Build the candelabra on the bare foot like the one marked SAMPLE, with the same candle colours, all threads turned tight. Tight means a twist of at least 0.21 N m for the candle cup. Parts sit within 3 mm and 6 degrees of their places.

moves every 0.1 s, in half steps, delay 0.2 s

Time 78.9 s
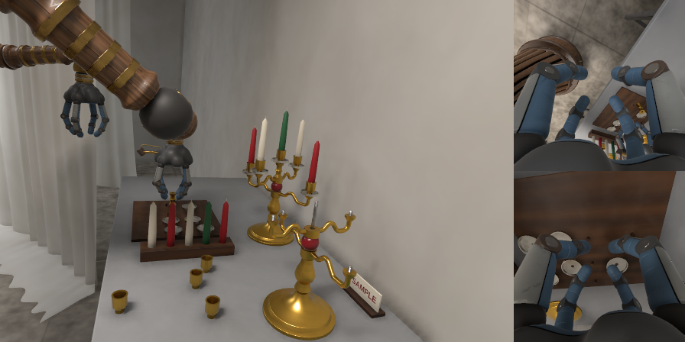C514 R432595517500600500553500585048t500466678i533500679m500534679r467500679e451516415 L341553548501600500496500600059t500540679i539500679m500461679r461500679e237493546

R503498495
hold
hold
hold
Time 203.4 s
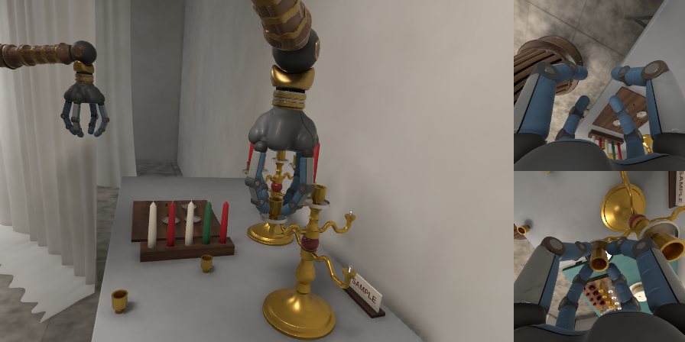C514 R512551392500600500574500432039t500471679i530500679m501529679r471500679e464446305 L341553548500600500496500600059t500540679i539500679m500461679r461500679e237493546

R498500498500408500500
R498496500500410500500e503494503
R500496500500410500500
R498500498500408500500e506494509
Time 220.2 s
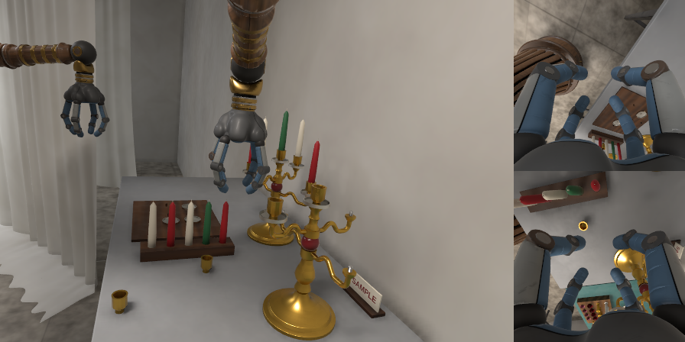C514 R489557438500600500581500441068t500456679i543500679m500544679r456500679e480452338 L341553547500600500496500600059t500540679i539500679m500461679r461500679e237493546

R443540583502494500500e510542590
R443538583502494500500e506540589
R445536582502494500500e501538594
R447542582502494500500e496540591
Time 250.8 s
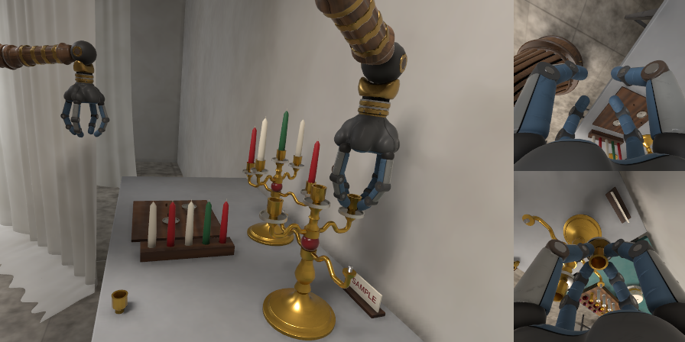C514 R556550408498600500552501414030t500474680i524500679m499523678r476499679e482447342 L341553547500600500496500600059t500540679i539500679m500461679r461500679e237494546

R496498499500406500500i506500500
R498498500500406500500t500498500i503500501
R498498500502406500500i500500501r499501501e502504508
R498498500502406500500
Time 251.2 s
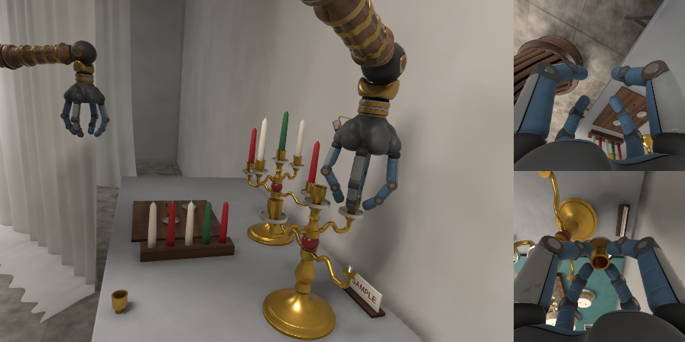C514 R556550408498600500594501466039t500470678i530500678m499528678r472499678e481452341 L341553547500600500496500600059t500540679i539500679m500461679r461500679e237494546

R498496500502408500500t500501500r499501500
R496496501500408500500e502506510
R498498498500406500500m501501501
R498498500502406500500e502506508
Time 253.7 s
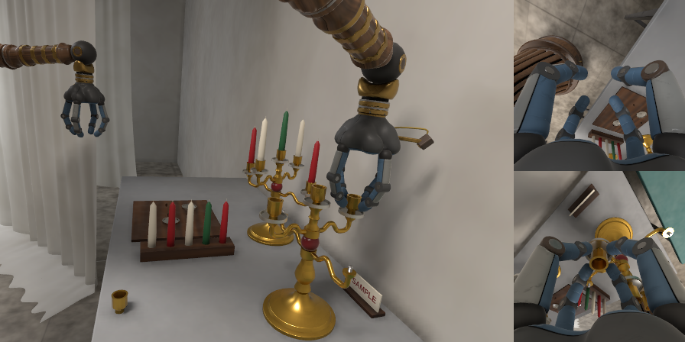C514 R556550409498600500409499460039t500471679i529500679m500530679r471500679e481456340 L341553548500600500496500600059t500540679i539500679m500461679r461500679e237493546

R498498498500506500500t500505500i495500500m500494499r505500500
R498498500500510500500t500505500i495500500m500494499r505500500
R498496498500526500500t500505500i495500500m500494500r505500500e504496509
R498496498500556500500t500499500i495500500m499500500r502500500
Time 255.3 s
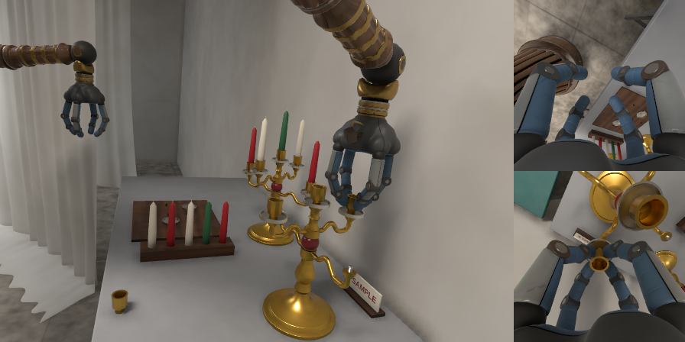C514 R556550409498600500493500600025t500478679i522500678m501522679r477501678e481455340 L341553548500600500496500600059t500540679i539500679m500461679r461500679e237494546

R499496496498590498500e502498508
R499496496498590500500
R499494496500592500500e505496511
R499494496500592500500
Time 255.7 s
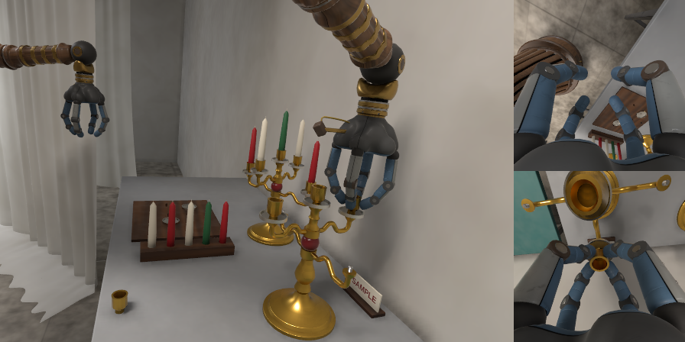C514 R556550409499600500560501580025t500478679i522500678m501522678r478501678e481454340 L341553548500600500496500600059t500540679i539500679m500461679r461500679e237494546

R499496496498592500500e502498510
R499494496498592500500i486501493m498485493r513499494
R499494496498590498500e502494508
R499496494498590498500
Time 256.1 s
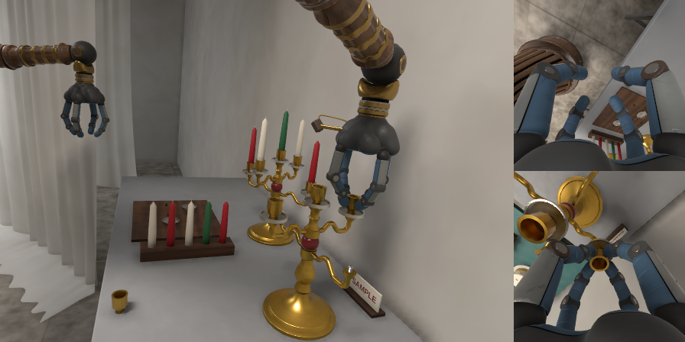C514 R556550409498600500598502522025t500478679i522500679m501522678r478500678e481453341 L341553547500600500496500600059t500540679i539500679m500461679r461500679e237494546

R499496494500592500500e501496506
R499496494500592500500
R499496494498592500500e502494510
R497494495498592500500
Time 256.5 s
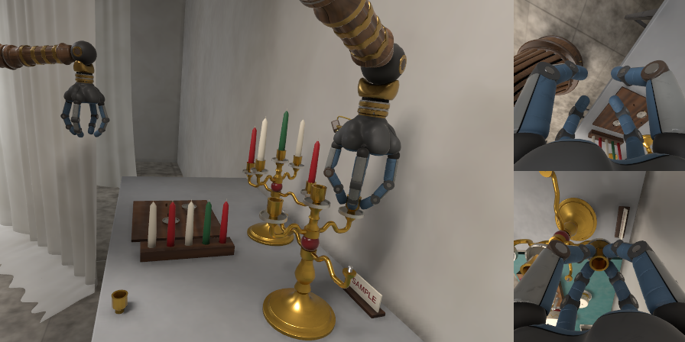C514 R556550409498600500588502453025t500477679i522500679m501521679r478500679e481452341 L341553548500600500496500600059t500540679i539500679m500461679r461500679e237494546

R497496495498586498500
R499496494498556498500
R499494494500520500500
hold
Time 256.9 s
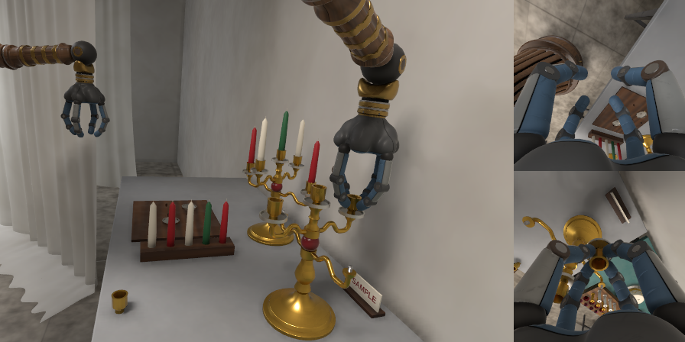C514 R556550409499600500542500409025t500477679i522499678m501521679r478500679e481451341 L341553548500600500496500600059t500540679i539500679m500461679r461500679e237494546

hold
R497496497500496500500t500506497i493501496m499493496r508500496
R497496497500492500500t500501500i499500500m500499500r501500500
R497494497500482498500t500499500i501500500m500501500r499500500e504498509
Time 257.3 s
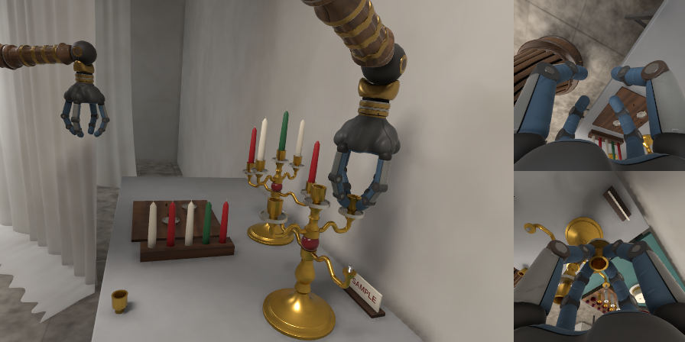C514 R556550409498600500538501408025t500477679i522499678m500521679r478499679e481452341 L341553548500600500496500600059t500540679i539500679m500461679r461500679e237494546

R497496497500466498500t500499500i501500500m500501500r498500500
R497498497500440500500t500498499i502500499m500502499r498500499e502502510
R498498498500418502500t500498499i502500499m500503500r497500500
R498498500502408500500t500496499i505500499m500506500r495501500
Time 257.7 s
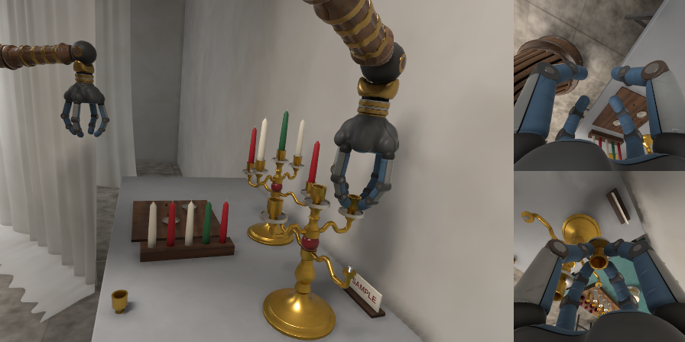C514 R556550408499600500556501417029t500474680i524500679m500522679r476499679e481451341 L341553548500600500496500600059t500540679i539500679m500461679r461500679e237494546

R496500501502406500500i505500500e501508506
R496498499500406500500i503500500m500504500
R496496501500408500500t500501500i501500501e502506510
R498498500502408500500t500501500
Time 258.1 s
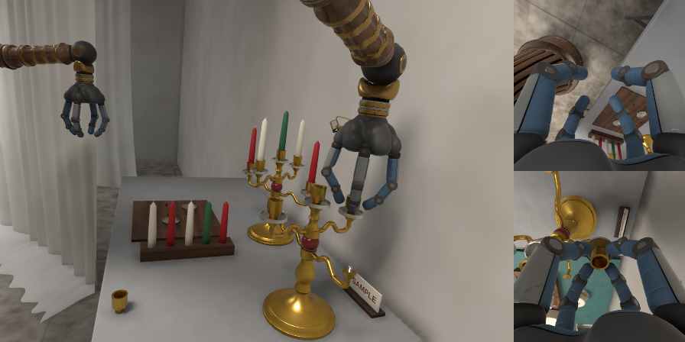C514 R556550408499600500596501474038t500470679i529500678m500528678r471500679e481452340 L341553547500600500496500600059t500540679i539500679m500461679r461500679e237494546

R498496500502406500500e501508506
R498498498500406500500
R498498500500406500500e503502512
R496498501502408502500
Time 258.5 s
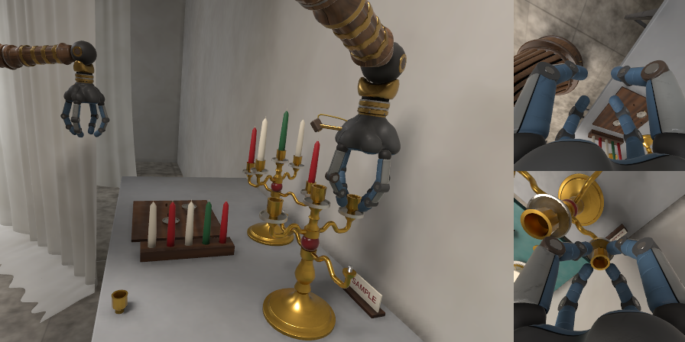C514 R556550408499600500590501544039t500471679i530500679m500529679r471500679e481453340 L341553548500600500496500600059t500540679i539500679m500461679r461500679e237494546

R496496501502408500500e504504509
R498500498502406500500
R498498498502406500500e502502508
R496498499500408500500
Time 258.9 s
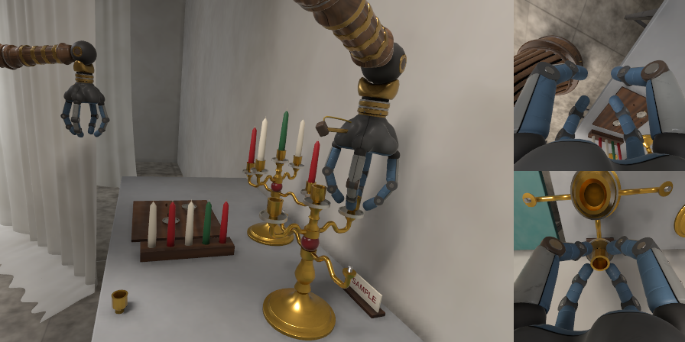C514 R556550409499600500538500593039t500471679i530500679m500529679r471500679e481454340 L341553548500600500496500600059t500540679i539500679m500461679r461500679e237494546

R498496500500408500500
R496498501502406500500e501506506
R498496500502406500500
R498496498502406500500e501506506
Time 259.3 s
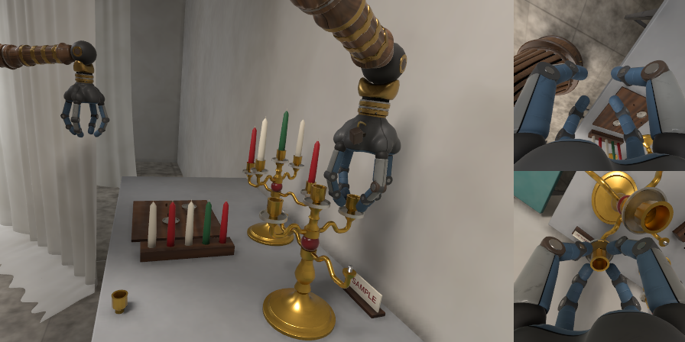C514 R556550409498600500467499594039t500471679i530500679m500529679r471500679e481455341 L341553548500600500496500600059t500540679i539500679m500461679r461500679e237494546

R498498500502408500500
R498498498502408498500e504502509
R496498499502406498500
R496498499502406500500
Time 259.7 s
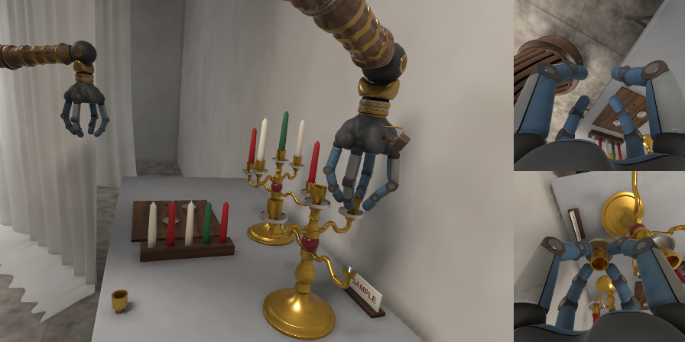C514 R556550409498600500413498549039t500471679i530500679m500529679r471500679e481456340 L341553548500600500496500600059t500540679i539500679m500461679r461500679e237494546

R496500501500408500500e502504510
R498496500500408500500
R498496500502436500500
R498498498502474500500
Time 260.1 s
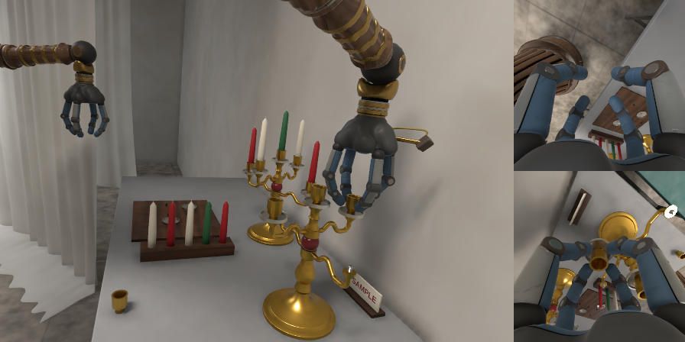C514 R556550409499600500402499479039t500471679i530500679m500529679r471500679e481456340 L341553547500600500496500600059t500540679i539500679m500461679r461500679e237494546

hold
hold
R498498500500504500500t500501500i498500500r501500500
R498498500500506500500t500505500i494500500m500496500r505500500
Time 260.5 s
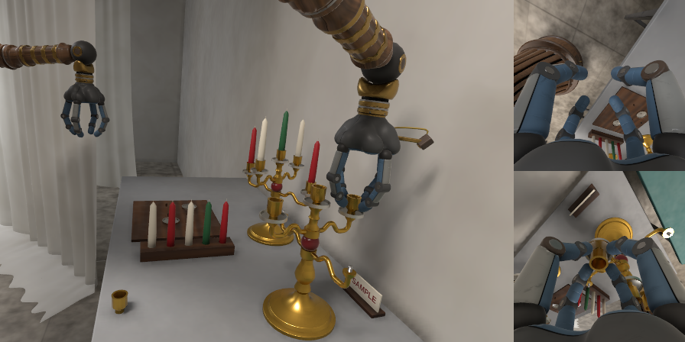C514 R556550409499600500409499459039t500471679i530500679m500529679r471500679e481457340 L341553547500600500496500600059t500540679i539500679m500461679r461500679e237494546

R498498500500508500500t500505500
R498498498500518500500t500505500i494500500m500496500r505500500e502494508
R496496499500546500500t500505500i494500500m500495500r505500500
R496496499498576498500t500501500i494500500r501500500
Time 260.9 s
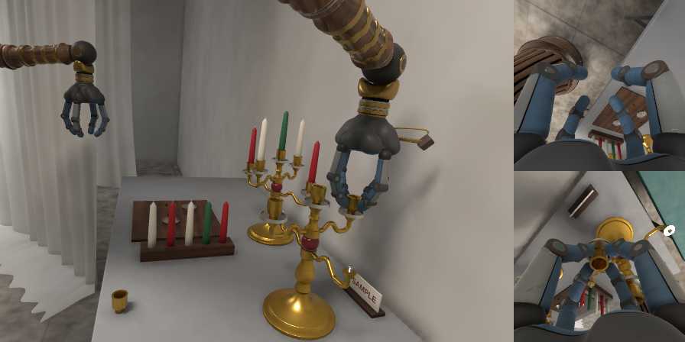C514 R556550409498600500407498465031t500475679i525500679m500526679r475500679e481457340 L341553548500600500496500600059t500540679i539500679m500461679r461500679e237494546

R498498498498590500500i499500499m500495500e502500510
R498498500500592500500t500505498i494501497m500496498r506500497
R498498500498590500500t500509496i489501494m499491495r513500494e503498512
R498498498498590500500t500512494i483501491m498486491r517499491
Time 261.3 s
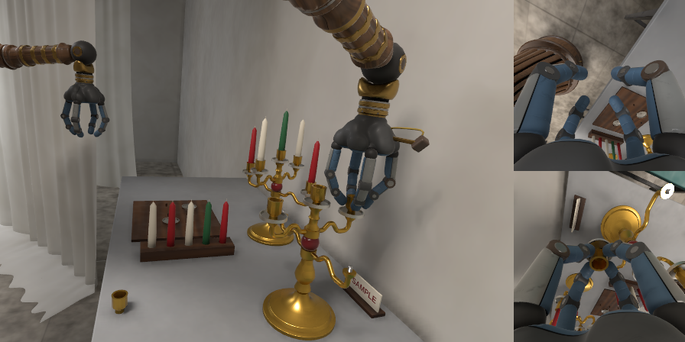C514 R556550409498600500402498522028t500476680i523499680m501523680r475500680e481456340 L341553547500600500496500600059t500540679i539500679m500461679r461500679e237494546

R498496498498592500500m498486492e502500508
R498496498498592498500r516499492
R498496500498590498500r515499493e502498510
R498496500500590500500
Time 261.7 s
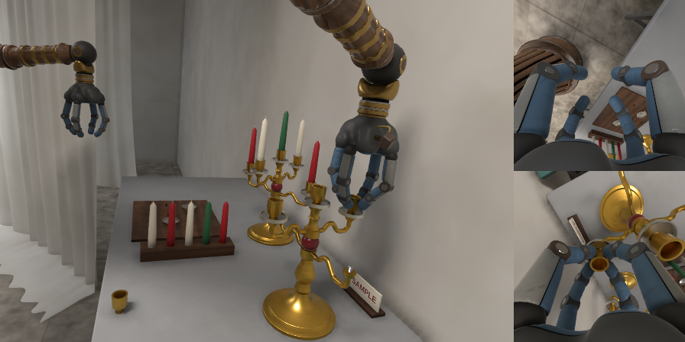C514 R556550409498600500440499580025t500479679i521500679m501523678r477500679e481455340 L341553548500600500496500600059t500540679i539500679m500461679r461500679e237494546

R498496498500592500500e505498511
R500496498498592500500
R500496498498592500500e502500510
R500496498500592498500
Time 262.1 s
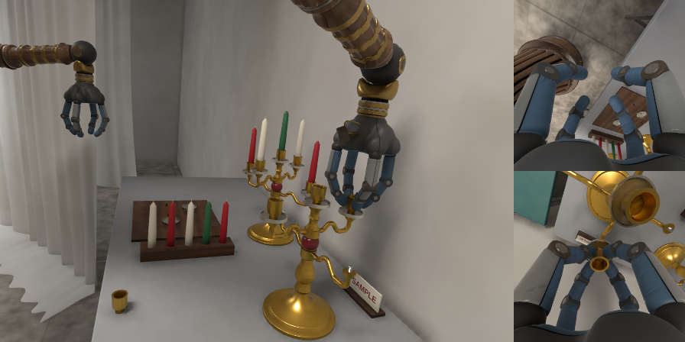C514 R556550409498600500506500600025t500479679i521500679m501523678r477500679e481455340 L341553547500600500496500600059t500540679i539500679m500461679r461500679e237494546

R500496498500590498500e504498507
R500496498500590500500
R500496498498592500500e503500512
R500496498498592500500e503492514
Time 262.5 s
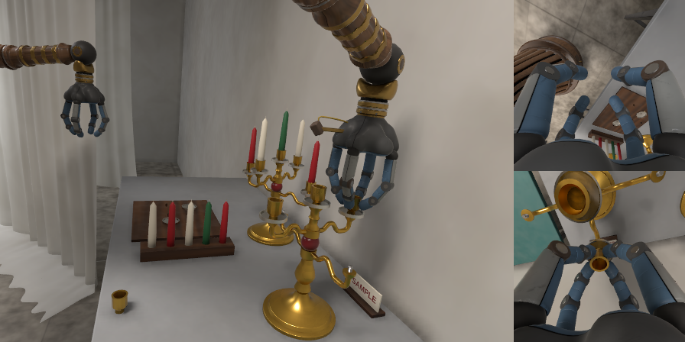C514 R556550409499600500569501572025t500479679i521500679m501523678r477500679e481454340 L341553548500600500496500600059t500540679i539500679m500461679r461500679e237494546

R499496496500592500500m497486493r515499492
R499496496500592500500
R499496496498592500500e502498510
R499496496498592498500
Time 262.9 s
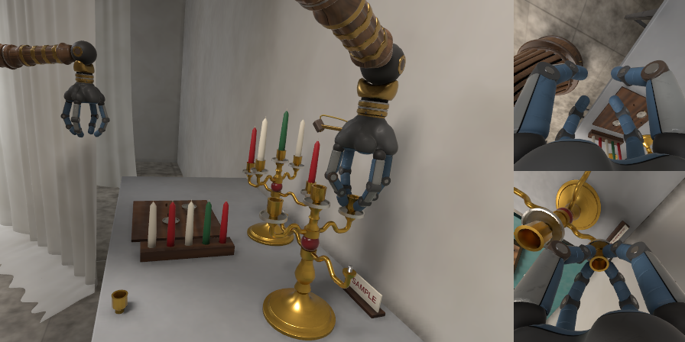C514 R556551409498600500600502510025t500479679i521500679m501522678r477500679e481453341 L341553548500600500496500600059t500540679i539500679m500461679r461500679e237493546

R499496496498590498500e502496508
R499496494500590500500
R499496494500592500500e501494506
R499496494498592500500
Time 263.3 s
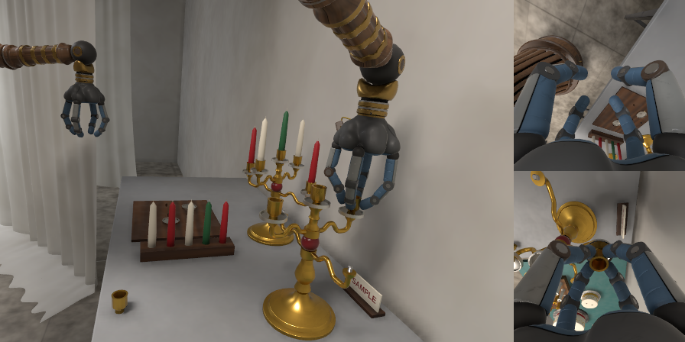C514 R556551409499600500582501443025t500478679i521500679m500522678r477500679e481452341 L341553548500600500496500600059t500540679i539500679m500461679r461500679e237494546

R497496495498568500500
Ri485500492r516500492
R497496497500506500500
hold
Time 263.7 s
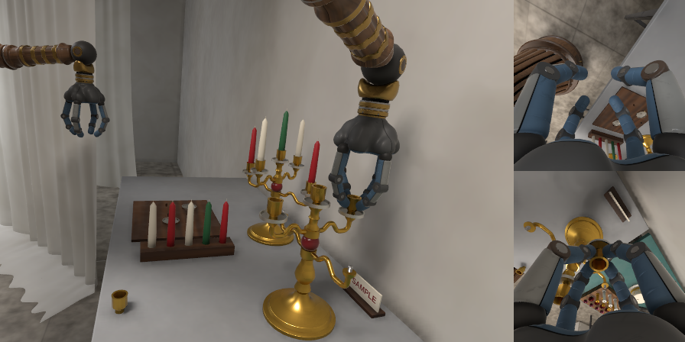C514 R556551409498600500539501408024t500478679i521500679m500522678r477499679e482451341 L341553548500600500496500600059t500540679i539500679m500461679r461500679e237494546

Rt500510495i486499493m498487493r515501492
R497496495500496498500t500505498i493500497m499494497r507500497
R497496495500492498500t500499500i500501500m500501500r500499500
R497496497500486500500i501500500r499500500
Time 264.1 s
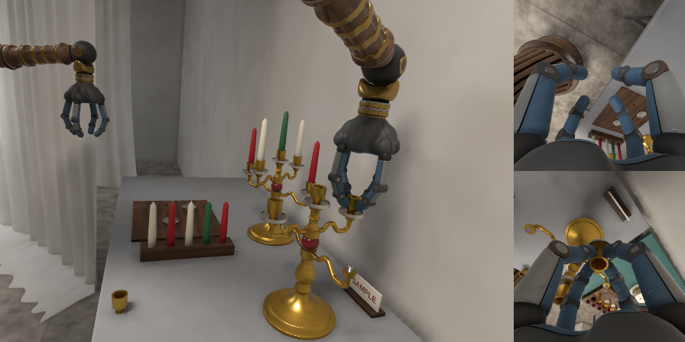C514 R556551409498600500538501407025t500478679i521499679m500522678r477500679e482452341 L341553548500600500496500600059t500540679i539500679m500461679r461500679e237494546

R497498497500476500500t500499500i501500500m500502500r498501500
R498498498500452500500t500499499i501500499m500502499r498501499e502504510
R498498498500426500500t500497499i503500499m500504500r497500500
R498498498500410500500t500495499i507500499m500505501r496500500e502504510
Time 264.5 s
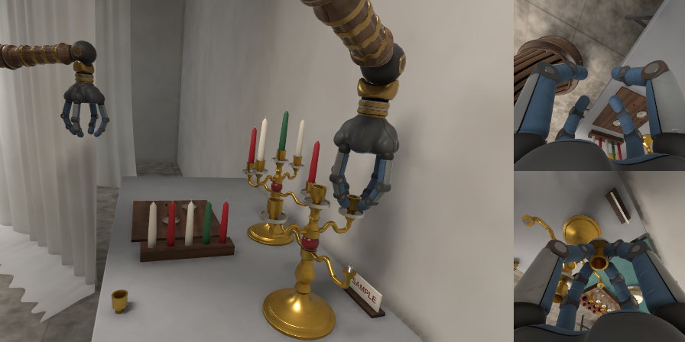C514 R556550409499600500552501415029t500475680i524500680m500524678r475499679e481452341 L341553547500600500496500600059t500540679i539500679m500461679r461500679e237494546

R496498499500406502500t500495499
R496498501502406500500t500498500i503500500e501506506
R496500501502408500500
R498496498500408500500e502504510
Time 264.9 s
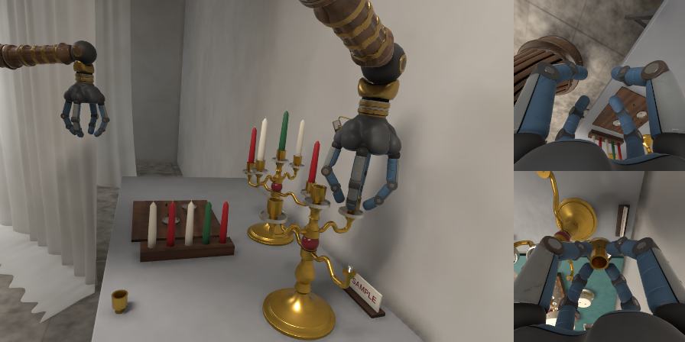C514 R556550409498600500594501467039t500470678i530500679m500528679r472499679e481452341 L341553548500600500496500600059t500540679i539500679m500461679r461500679e237494546

R498496498500406500500
R498498500502406500500
R498500500502408502500e502508510
R498498498500408500500
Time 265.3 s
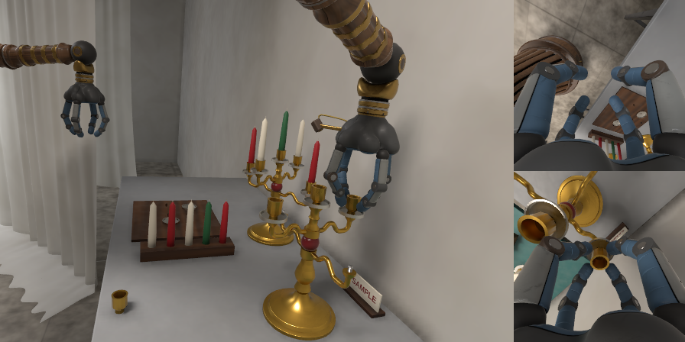C514 R556550409499600500593501538039t500471679i529500679m500529679r471499679e481453341 L341553548500600500496500600059t500540679i539500679m500461679r461500679e237493546

R498496500502406500500e502504508
R496498501502406500500
R496498499500406500500e502502510
R496498499500406500500
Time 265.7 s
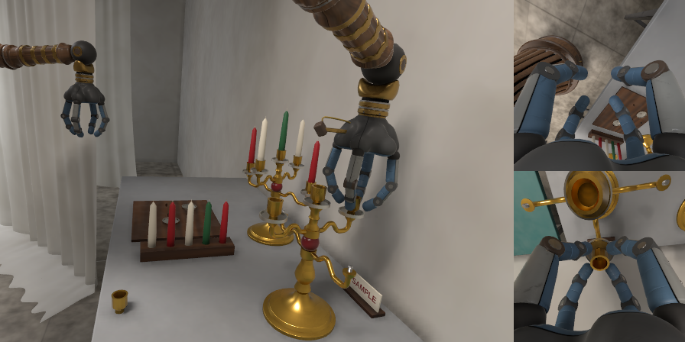C514 R556550409498600500545500590039t500471679i529500679m500529679r471499679e481454341 L341553548500600500496500600059t500540679i539500679m500461679r461500679e237494546

R498496500502408500500
R498498500502408500500e502506508
R498496498502406500500
R498496498502406500500e501504506
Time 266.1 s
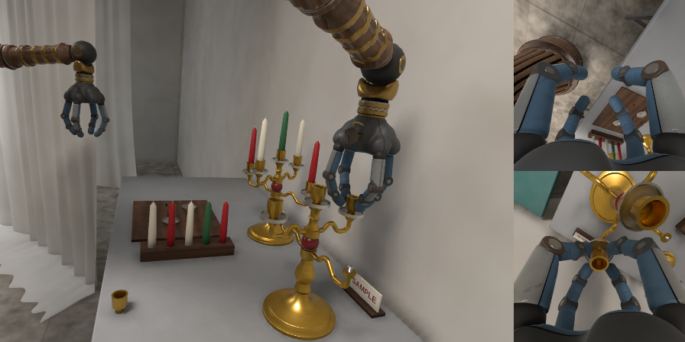C514 R556551409498600500474499597039t500471679i529500679m500529679r471499679e481455340 L341553548500600500496500600059t500540679i539500679m500461679r461500679e237494546

R498498498500408500500
R496498501500408500500e503502512
R496498501502406500500
R498498500502406500500e499502504
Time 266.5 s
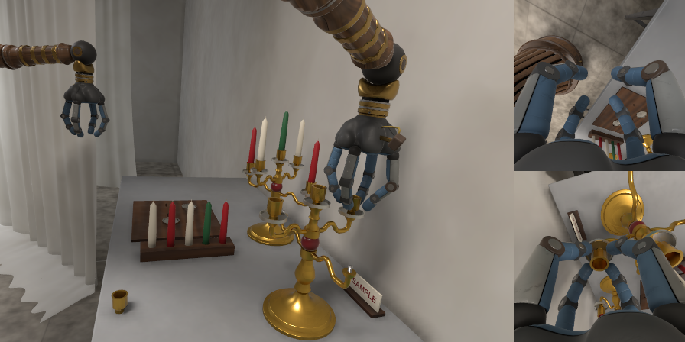C514 R556550409498600500417499555039t500471679i529500679m500529679r471499679e481456340 L341553547500600500496500600059t500540679i539500679m500461679r461500679e237494546

R498498498502408500500
R498496500502408500500e502502508
R496498499502422500500
R496498501500458500500
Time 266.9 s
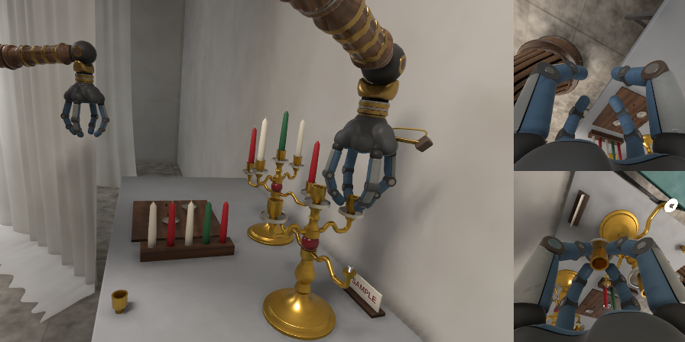C514 R556550409498600500401498486039t500471679i529500679m500529679r471499679e481456340 L341553548500600500496500600059t500540679i539500679m500461679r461500679e237494546

R498498498
hold
hold
R498498500502502500500t500504500i496500500m500496500r505501500
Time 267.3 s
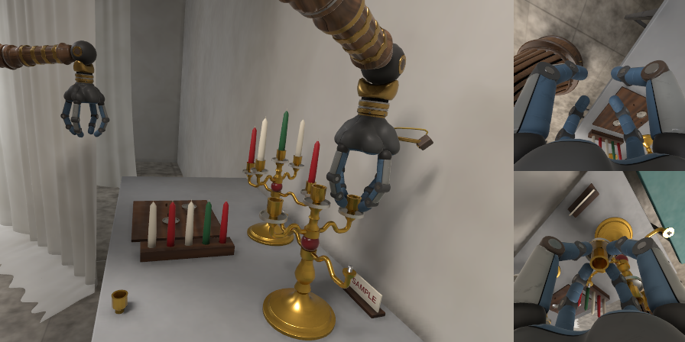C514 R556550409498600499409498459039t500471679i529500679m500529679r471499679e481456341 L341553548500600500496500600059t500540679i539500679m500461679r461500679e237494546

R498498500502504500500t500505500i495500500m500495500
R498498498500508498500t500505500i495500500m500495500r506500500
R498498498500518498500t500505500i495500500m500495500r506500500
R498498498500548500500t500505500i495500500m500495500r506500500e505498511
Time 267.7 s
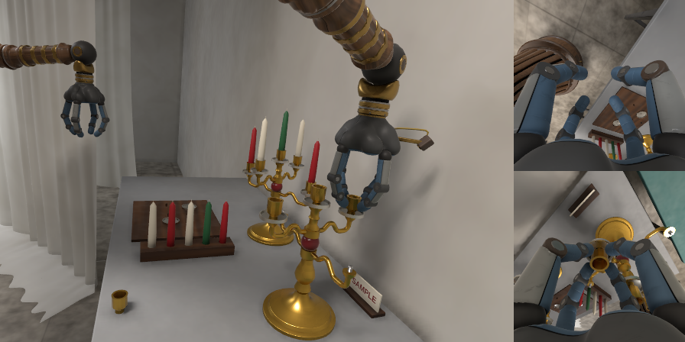C514 R556550409498600500408499462031t500475679i526500679m500525679r475500679e481457340 L341553548500600500496500600059t500540679i539500679m500461679r461500679e237494546

R498498498498576500500t500499500i495500500m500499500r501500499
R498498498498588500500t500503498i495500497m499494497r507499496
R498500498498592500500t500507496i490500494m499488493r513499493e499500506
R498498498500592500500t500511494i486501491m499484491r517499491
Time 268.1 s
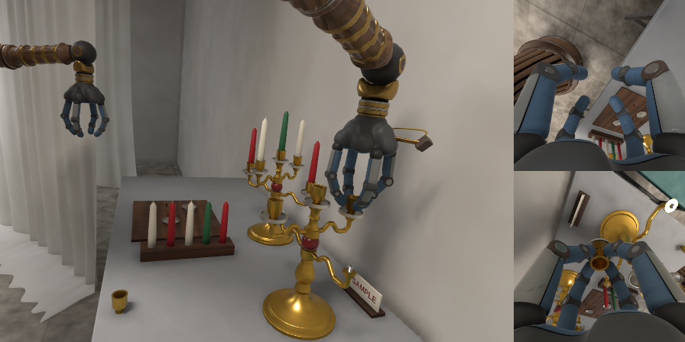C514 R556550409499600500400499503028t500476679i523500680m501524680r477501680e481456340 L341553548500600500496500600059t500540679i539500679m500461679r461500679e237494546

R498496498498592500500t500510495e502496510
R498496498498592500500i486501493
R498496498498590498500e502498508
R498496498498590498500
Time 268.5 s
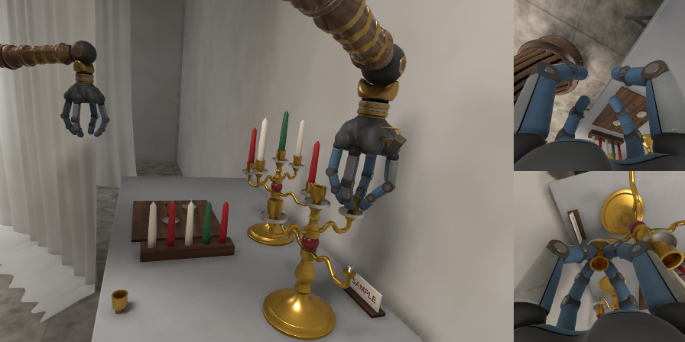C514 R556551409498600500427499568025t500478678i522500678m500522679r478500679e481456340 L341553548500600500496500600059t500540679i539500679m500461679r461500679e237494546

R498496498498592500500e503496512
R498496498500592500500
R498496498500590500500
R497496497498590500500e502498510
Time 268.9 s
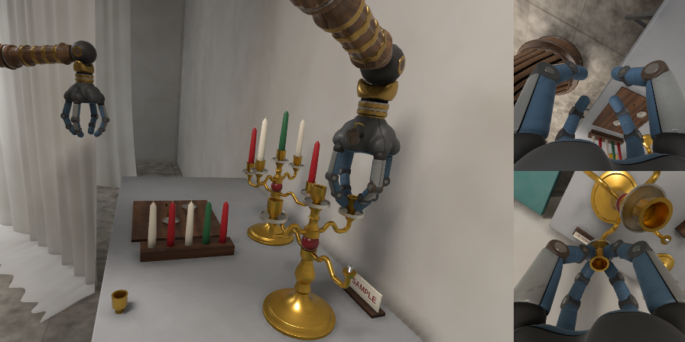C514 R556551409499600500489500599025t500478678i522500678m500522679r478500679e481455341 L341553548500600500496500600059t500540679i539500679m500461679r461500679e237494546

R497496497498592500500
R498496498498592500500e502498510
R498496498498592500500
R499496496498590500500e502500510
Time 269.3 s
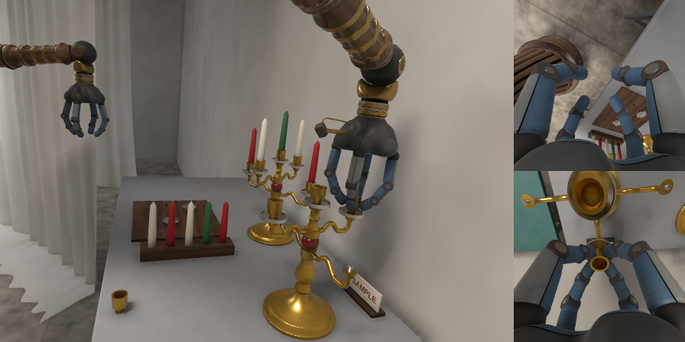C514 R556551409499600500556501583025t500478678i522500678m500522679r478500679e481455340 L341553548500600500496500600059t500540679i539500679m500461679r461500679e237493546

R499496496500590500500
R497496497500592498500e504496507
R497496497498592498500
R499496496498590500500e503496512
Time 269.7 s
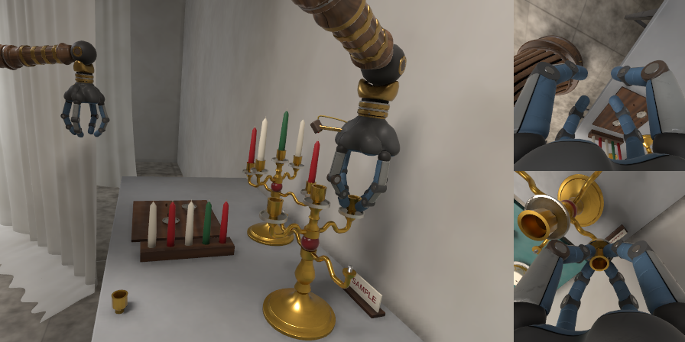C514 R556551409498600500596501527025t500478678i522500679m501522678r478500679e481454341 L341553548500600500496500600059t500540679i539500679m500461679r461500679e237494546

R499496496500590500500
R499496496500592500500e504498509
R499496496498592500500m499487493
R499496496498592500500e502498510
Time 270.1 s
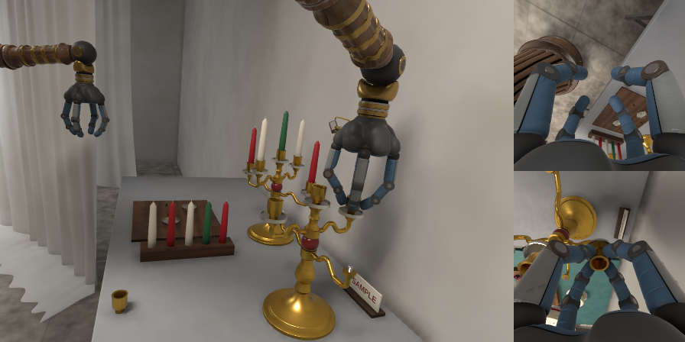C514 R556551409499600500591501458025t500478678i522499679m500522678r478500679e481453341 L341553548500600500496500600059t500540679i539500679m500461679r461500679e237494546

R499496496498590498500
R499496496498566498500e502492510
R499496496500530500500
hold
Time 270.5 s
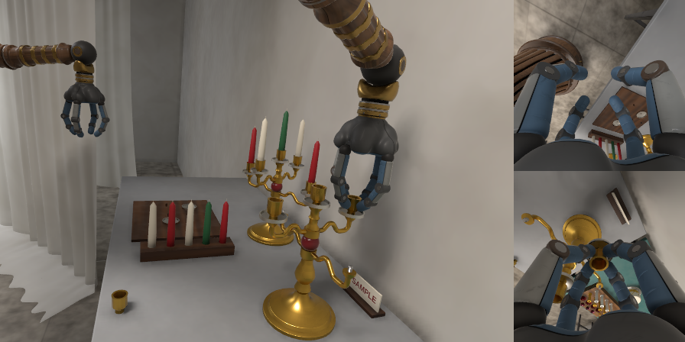C514 R556551409498600500545501411025t500477679i522499678m500522678r478499679e481452341 L341553548500600500496500600059t500540679i539500679m500461679r461500679e237494546

hold
R499496496500496498500t500507497i490500495m500491496r511500495
R497496497500490498500t500502499i497500499m500497499r503500499
R497496497500480500500t500499500i501500500m500501500r499500500
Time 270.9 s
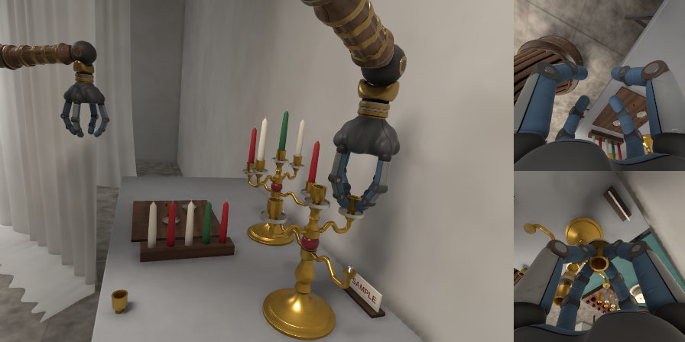C514 R556551409498600500538501407025t500477679i522499678m500522678r478499679e481451341 L341553548500600500496500600059t500540679i539500679m500461679r461500679e237494546

R499498496500468500500t500499500i501500500m500501500
R498498498500442500500t500499499i501500499m500502499r498501499
R498498498500416500500t500498499i502500499m500503499r498501499e502506510
R498498498500406500500t500496499i505500500m500505500r494501500
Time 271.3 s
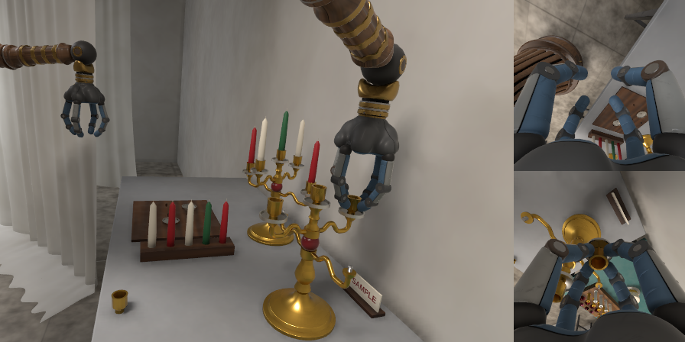C514 R556551408499600500556501417029t500475680i524500679m500523678r476499679e481452341 L341553548500600500496500600059t500540679i539500679m500461679r461500679e237494546

R496498501502406500500t500496500i505500500m500505501e501508506
R496498501502406502500t500498500
R498496500500406500500i501500500m500502501r499500500e503502512
R498498500502406500500
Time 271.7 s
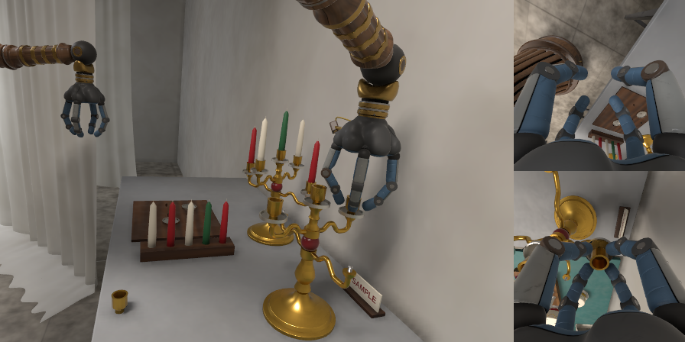C514 R556551408499600500597501474038t500470679i529500679m500527678r471500679e481453341 L341553548500600500496500600059t500540679i539500679m500461679r461500679e237494546

R496498501502406500500
R496500499500406500500e502504510
R498498500500406500500
R498496500502406500500
